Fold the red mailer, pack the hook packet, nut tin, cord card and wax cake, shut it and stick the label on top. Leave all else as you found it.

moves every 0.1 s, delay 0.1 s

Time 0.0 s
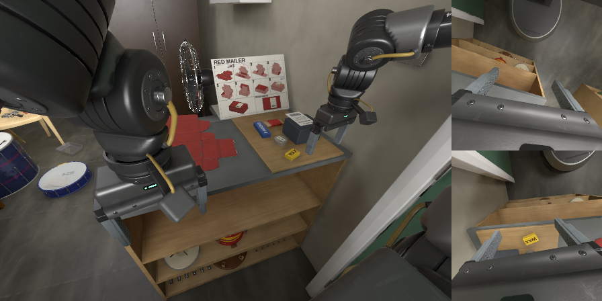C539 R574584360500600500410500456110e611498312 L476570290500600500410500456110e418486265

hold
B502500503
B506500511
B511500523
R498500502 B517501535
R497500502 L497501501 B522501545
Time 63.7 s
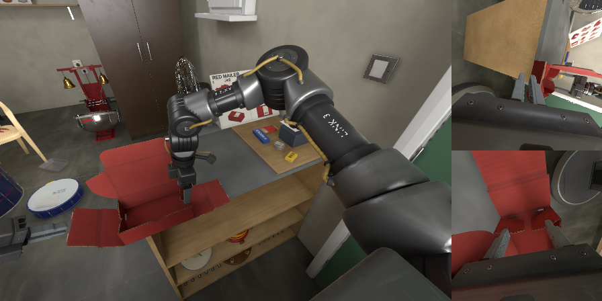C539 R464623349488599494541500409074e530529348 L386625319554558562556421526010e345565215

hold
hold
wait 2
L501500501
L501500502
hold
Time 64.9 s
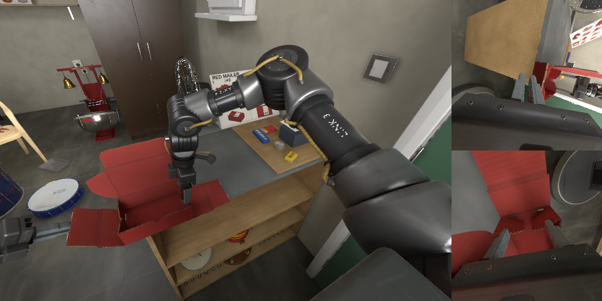C538 R465623349488599494541500409074e530530349 L391624322552560561558423527021e346564221

L535482517492500516538
L529484514492500517500
Re499503500 L525488512492500517500e516468548
L525492512494500513500
L527494513496500509500
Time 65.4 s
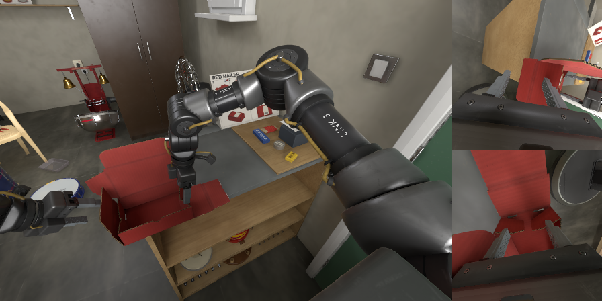C538 R464623349488599494541500409074e530529349 L406616329533578553576445535066e352551242

L528500513
L527505513499500501496
L525512513501500500500
L521516512502500500503
L514521510502499500500
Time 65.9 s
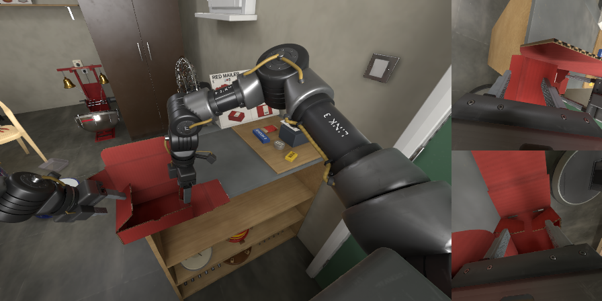C539 R464623349488599494541500409074e530529349 L417617334528581551579450536061e358550253

L507524507502498501503
L501525505502498504500
L498524504501499507486
L497522504499499510500
L498521504497499513487e516497523
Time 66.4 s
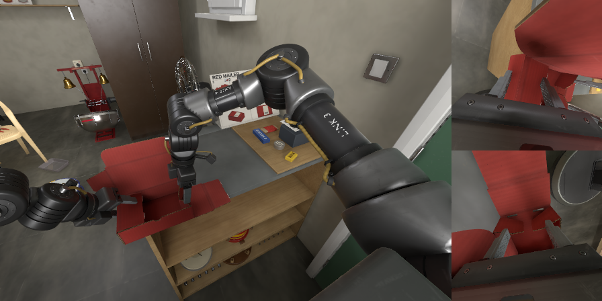C538 R464623349488599495541500409074e530529349 L420628337521581554581455537055e362557261

L495517504496498516500e521490528
L496515503495499517490e525490531
L494512502494499518488e529488531
L494509502494500518490
L493505501494500516490
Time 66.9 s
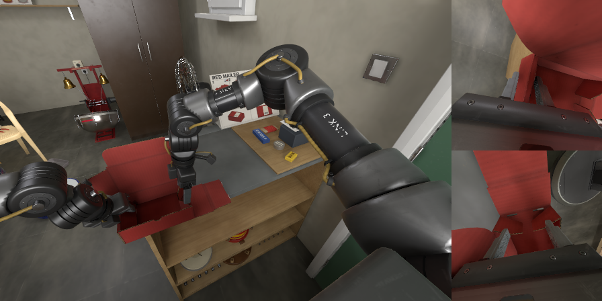C538 R464623349488599494541500409074e530529349 L418634338499587549589479540032e371553271

L493503501496499513490
L493504501497499508490
L493504501499499504490
L492504500500500500490
L491503499500499499490
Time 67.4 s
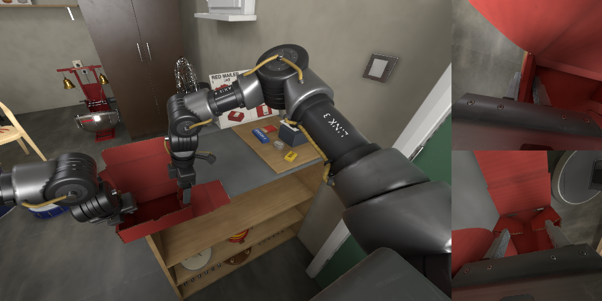C538 R464623349487599494541500409074e529529349 L417634338484588544591496541025e380549279

L492503499500499499490
L494504499499499501490
L494503499498500504490
L494503499496500506491
L494503499497499505491
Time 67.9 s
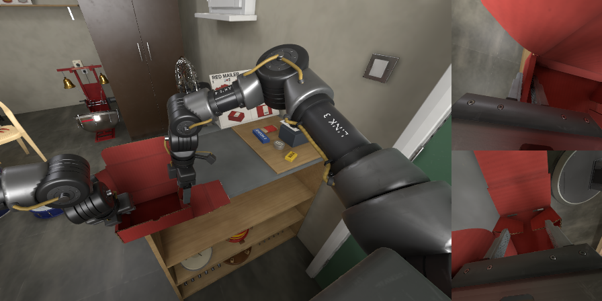C538 R464623349487599494541500409074e529529349 L415633337484588545591495541016e379548278

L495503500498499504492
L496503500498499502493
L497503500499500501495
L497503500499499501495
L498503501499499500495
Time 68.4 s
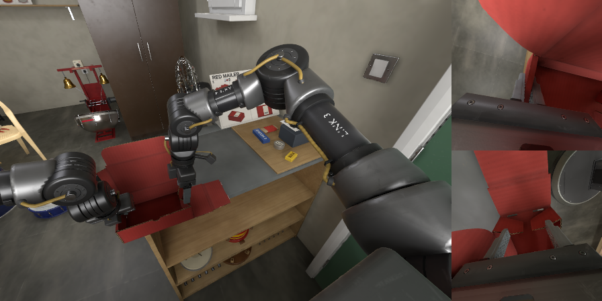C538 R464623349487599494541500409074e530529349 L415633337481588544591499540009e380548279

hold
hold
hold
R504496498
R510485496500497502485
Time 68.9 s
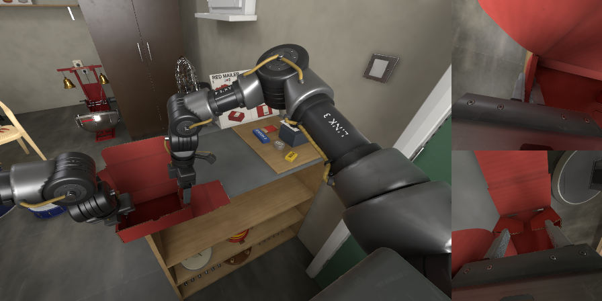C538 R465622349488599494541500409074e530529349 L415633337481588544592499540009e380548278

R527479502503485511500
R546480508506471520460
R559494512509463526471
R561507512512461528460
R560518512516462528469e612539487
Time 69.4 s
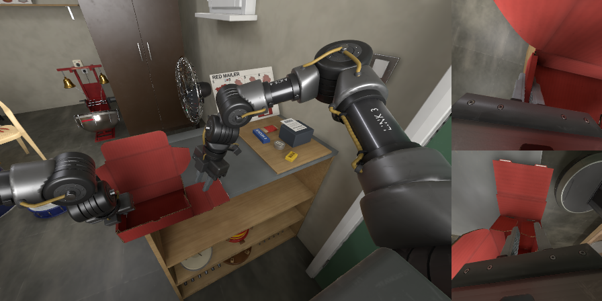C539 R486617351460591493573528438016e572531351 L414633337481588543591500541009e380548278

R556521511519464528500
R552529509522466528500 L499503499499500500500
R545536507525469528500e573557466
R528548504528471528500
R511554501529475527500
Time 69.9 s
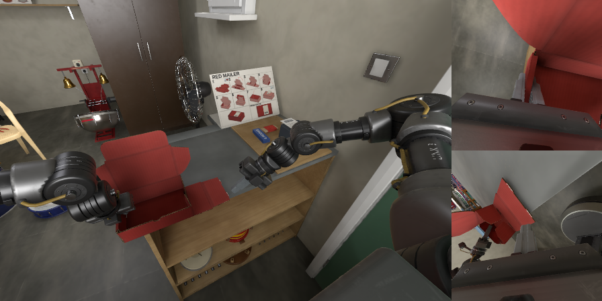C539 R509633355426566491567575501000e611556338 L414633337481588543591500541009e380548278

R500539499520484518500
R498517499509493508500
hold
hold
R499501500
